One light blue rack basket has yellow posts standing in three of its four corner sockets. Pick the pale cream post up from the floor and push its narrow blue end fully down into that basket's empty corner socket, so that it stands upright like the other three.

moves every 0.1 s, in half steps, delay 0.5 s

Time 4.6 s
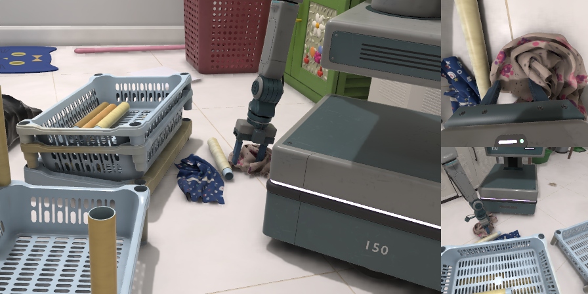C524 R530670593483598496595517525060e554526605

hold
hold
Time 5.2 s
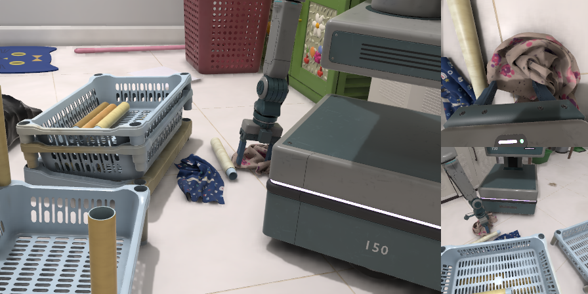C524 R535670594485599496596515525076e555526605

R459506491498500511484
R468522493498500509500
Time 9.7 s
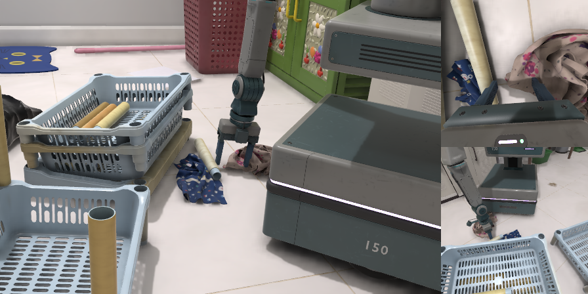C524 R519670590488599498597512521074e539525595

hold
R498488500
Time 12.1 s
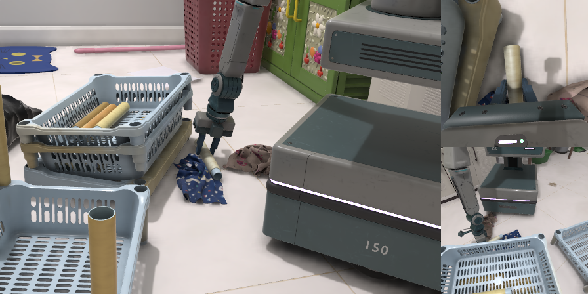C524 R499670606478597512595518527031e534529589

R507432484504500499500
R508412471510500498500
R504400458520498497500
R502404448530492497500
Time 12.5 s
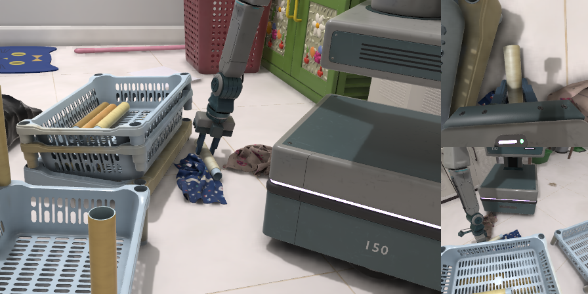C524 R499670606478597512595518527031e534529589

R496412441534486498500
R492420438537484500500
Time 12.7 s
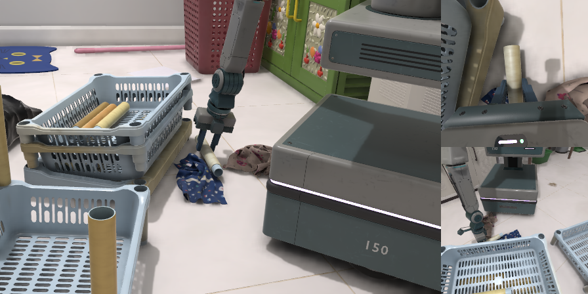C524 R499665606478597512595518527031e534525590

R489428437537482501500
R488432431538482505500
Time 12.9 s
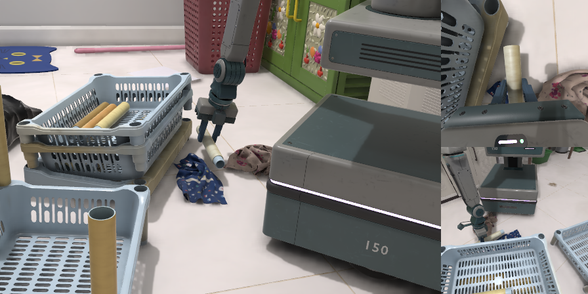C524 R500655603478596517595517528031e531516590

R485434429539482507500
R483436426537482510500
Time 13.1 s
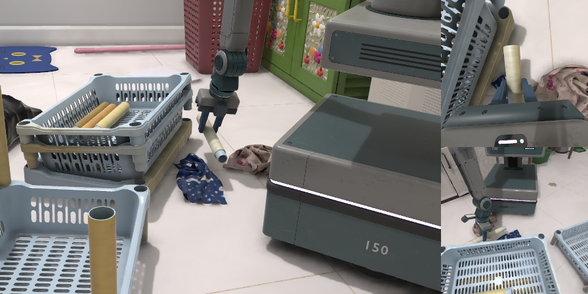C524 R500646597478594527594513533031e525505584

R480440425536482512500
R479442421536480514500
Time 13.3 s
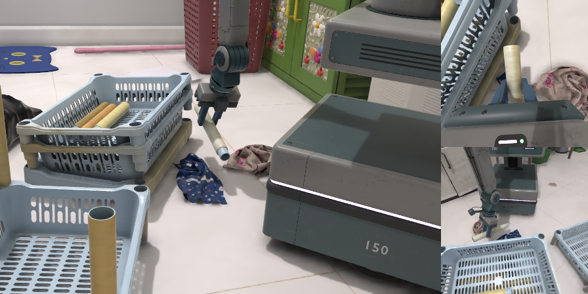C524 R499636589475589539591507541031e515496568

R477444419535480516500
R476446417533480519500e486510398
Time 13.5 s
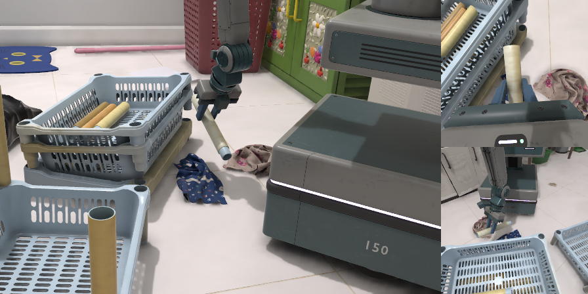C524 R498631584471584546589505546031e512495563

R474450416532482521500
R474452414532482521500
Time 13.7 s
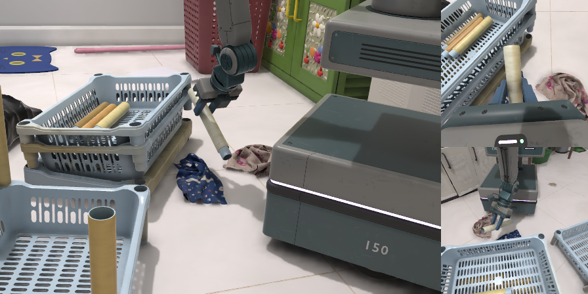C524 R496623575464574556584501554031e507492546

R473454412530480524500
R473454412529480526500
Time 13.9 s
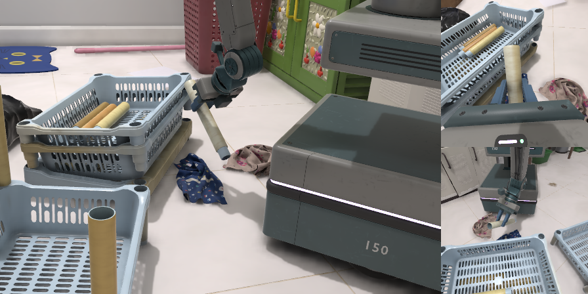C524 R495618569458568561581499558031e506492540

R473458412525480527500
R473460410523480527500
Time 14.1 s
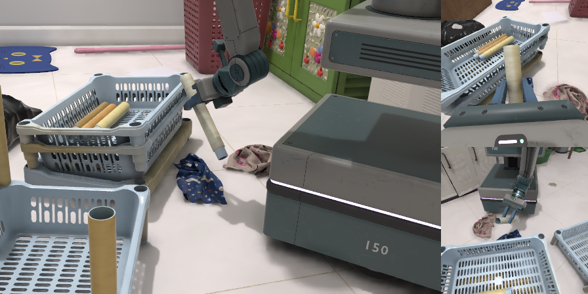C524 R492612559447555565577497564031e504494525

R471462410523480529500
R470464408522480532500
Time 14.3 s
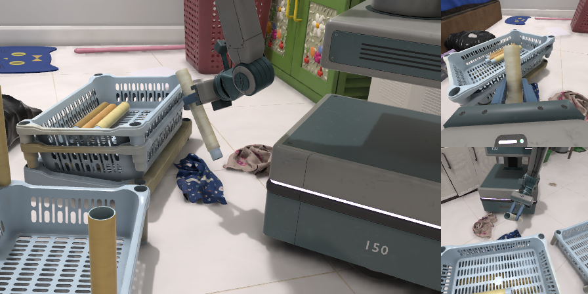C524 R490608552442547566574496568031e504495520

R468468409520478532500e531538413
R468470409518478531500e548534388
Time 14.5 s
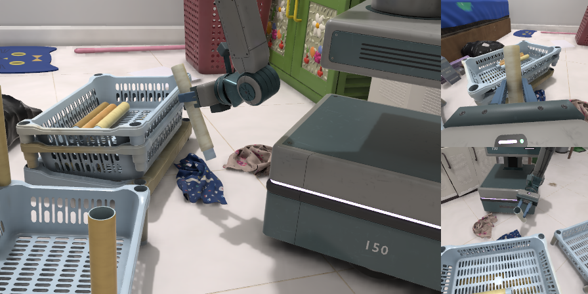C524 R487603544433534566569496572031e504497510

R465474403516478531500e566538371
R462480398513480530500e568540387
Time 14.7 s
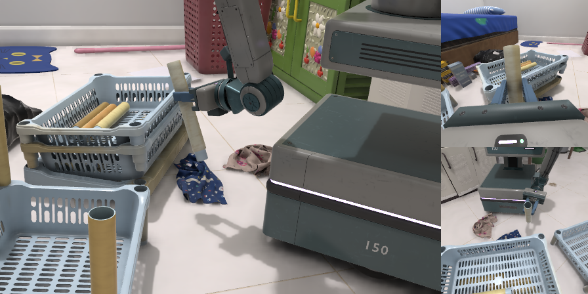C524 R484599535426523563564496577031e506500501

R455492398507486523500e552534426
R451506405503492514500e530528462
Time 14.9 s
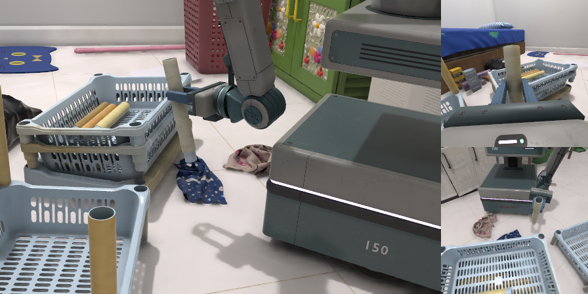C524 R481596525420510559559497581031e508503493

R458512428
R471516454
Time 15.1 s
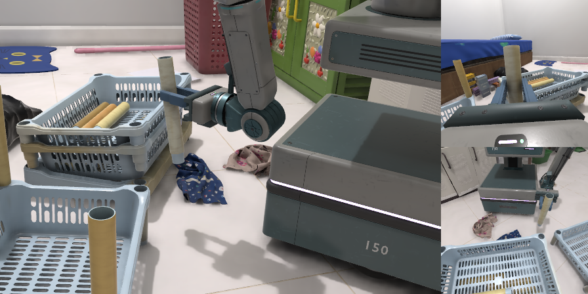C524 R478593516415497552553498585031e512507483

R485510479
hold
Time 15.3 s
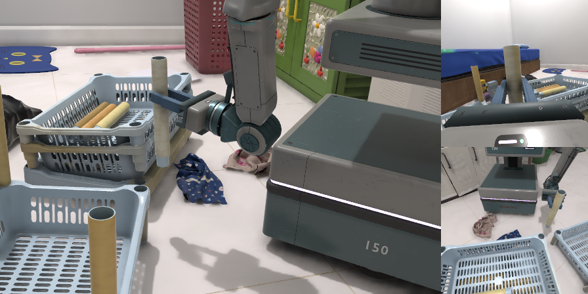C524 R472591503412485546546500589031e522513467

R498500500
hold
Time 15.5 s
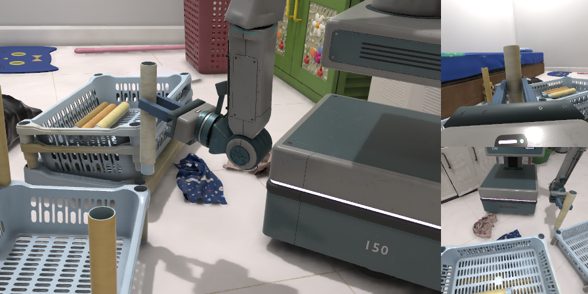C524 R468592495412482545545501589031e524515465

hold
R502504501502500500500
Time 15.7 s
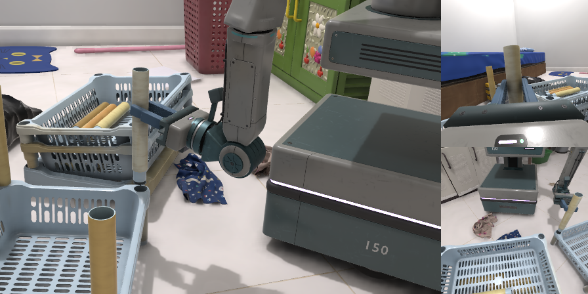C524 R466594492412482545545501589031e524516465

R505510503
R505514505
R505512503
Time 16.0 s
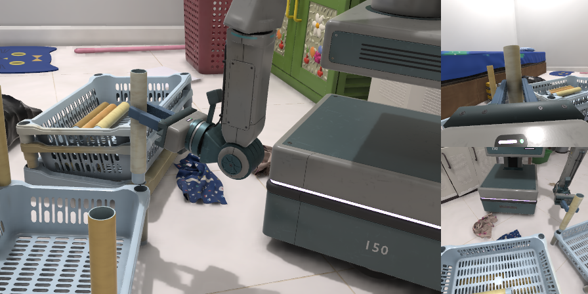C524 R466594492412483544545501589031e524516465

R505512503
R502512501
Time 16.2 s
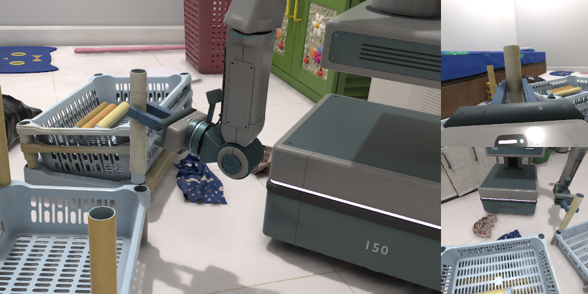C524 R466594492412483544545501589031e524516465

R500512502
R500510500
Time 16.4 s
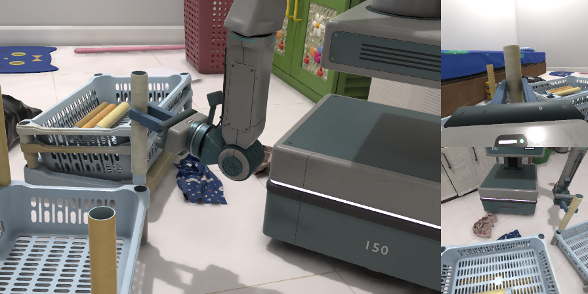C524 R466595493412483544545500589031e524518465

R500512500
R500516500
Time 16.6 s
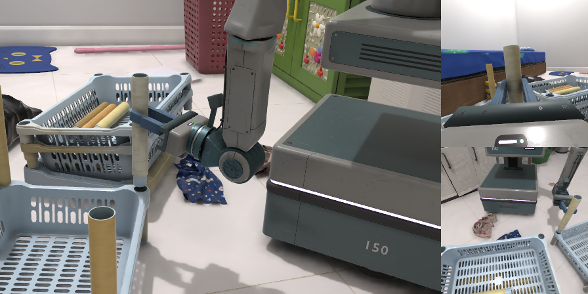C524 R467597493412483544545500589031e524519465

R500522500
R500524500
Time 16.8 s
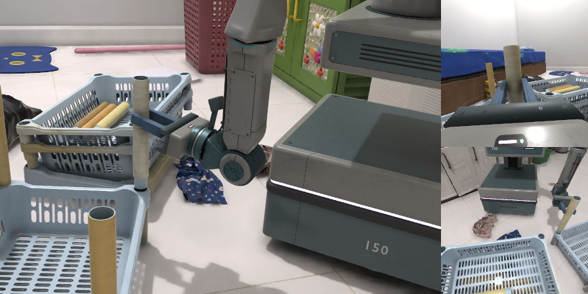C524 R467598493412482544545500589031e524520465

R500524500
R500520500
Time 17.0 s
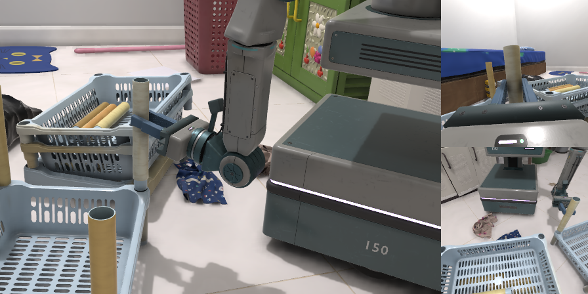C524 R467599493412482544545500589031e525521465

R500514500
R500510500
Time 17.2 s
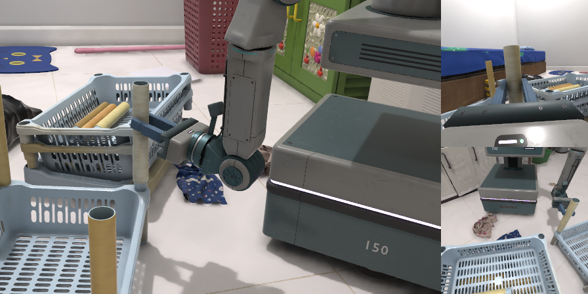C524 R467600493412483544545500589031e525523466

hold
hold
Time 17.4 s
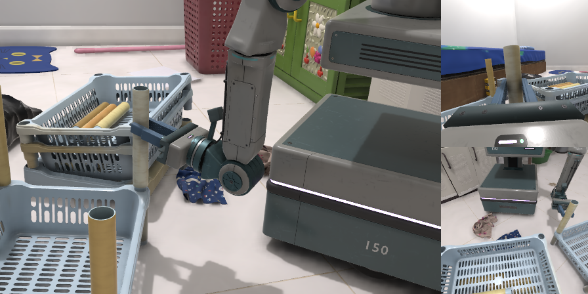C524 R467603493412482544545500589031e525525466

R502510501500500498539
hold
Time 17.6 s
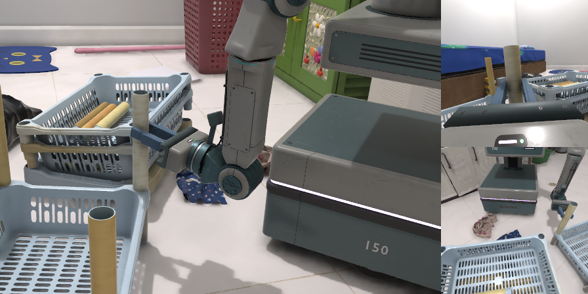C524 R467605493412482544545500589031e526527466

hold
hold
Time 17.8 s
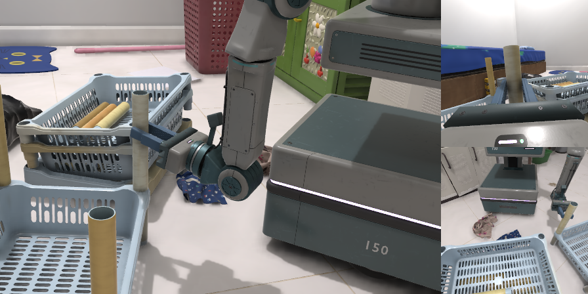C524 R467605493412481544545500589031e526528467

R502498500
R509494496500500498500
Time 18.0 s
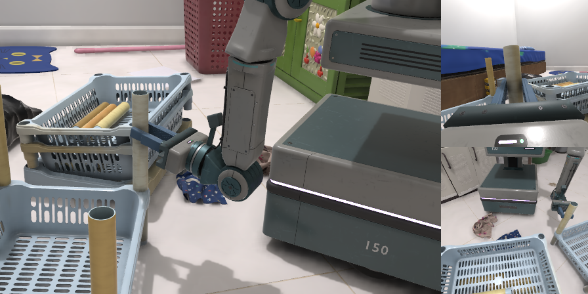C524 R467605493412481544545500589033e526528467

R520490489497500495500
R535482482492500485500
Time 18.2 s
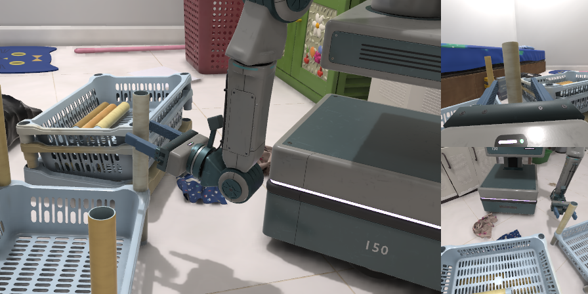C524 R467606493412482544545499589070e526529467

R544474477489500478500
R545464475485500473500
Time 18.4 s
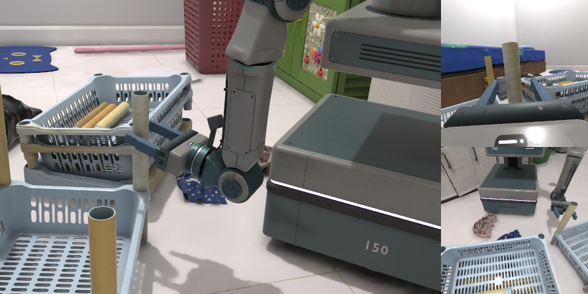C524 R467606493412482544545500589070e526529467

R542460478484500469500
R538456479484500469500
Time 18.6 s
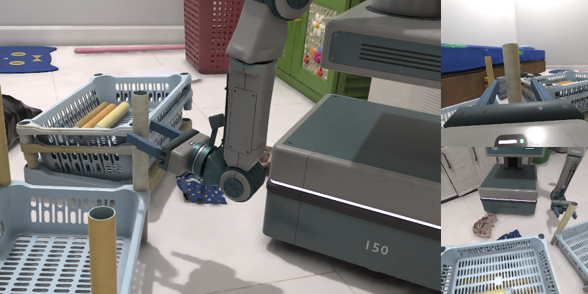C524 R468605493412483544545499589070e526528466

R535456482485500473500
R526460488490500482500
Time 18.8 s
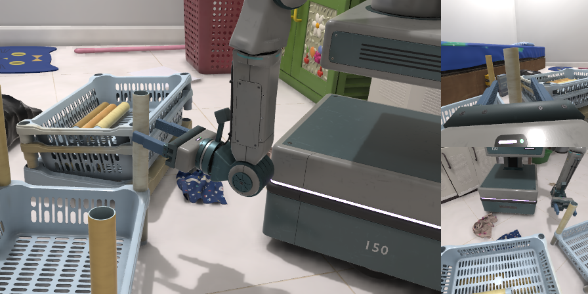C524 R473603490411492545545499589070e525520464

R517468492495502489500
R507484496
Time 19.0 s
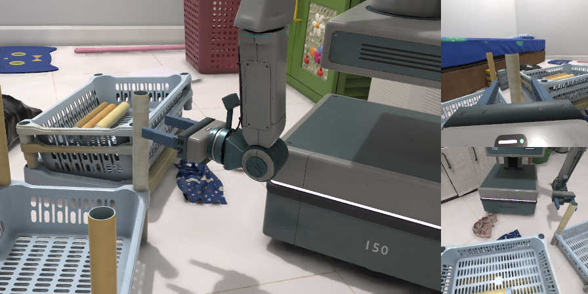C524 R477600488411501545545500589070e525515463

hold
R500500502
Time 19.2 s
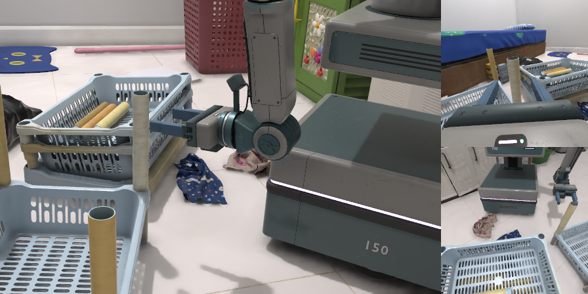C524 R481594486411515544544500590070e524498464

hold
hold
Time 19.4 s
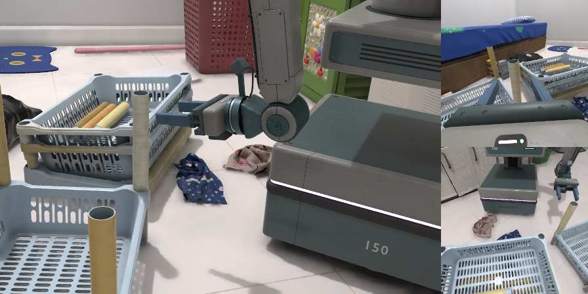C524 R483591485412519543544500590070e524494464

hold
hold
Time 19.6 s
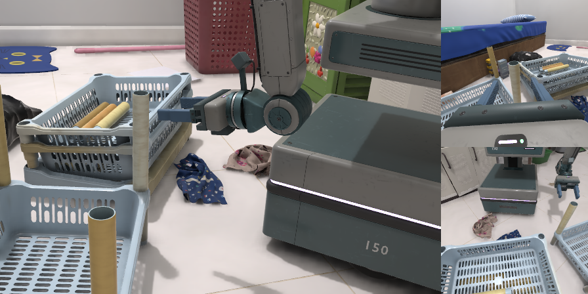C524 R484590485413521544545499589070e524491464

hold
hold
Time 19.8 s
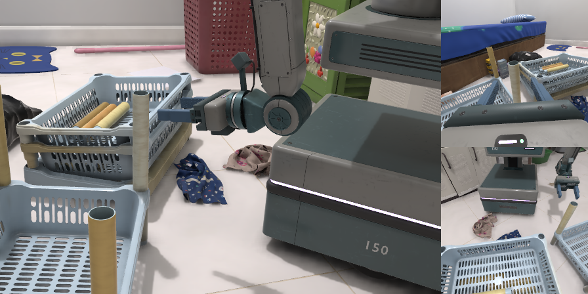C524 R484590485413521544545499589070e524491464

hold
hold
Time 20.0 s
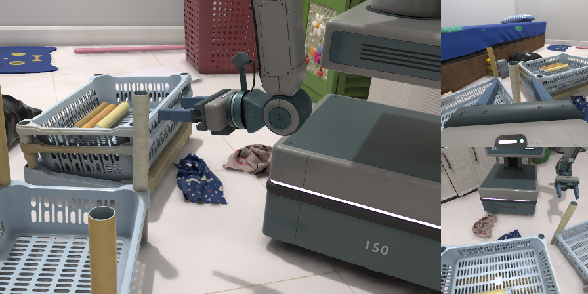C524 R484590485413520544545499589070e524491464

hold
hold
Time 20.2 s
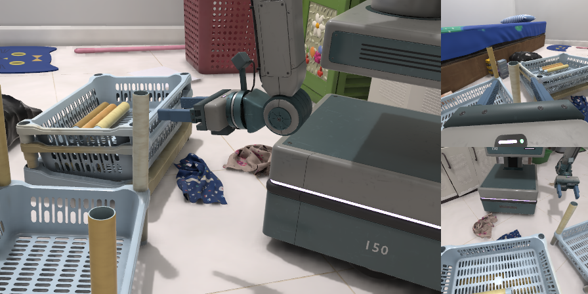C524 R484590485413520544545499589070e524491464

hold
hold
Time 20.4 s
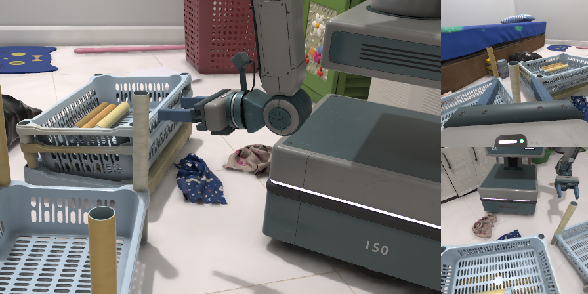C524 R484590485413520544545499589070e524491464

done
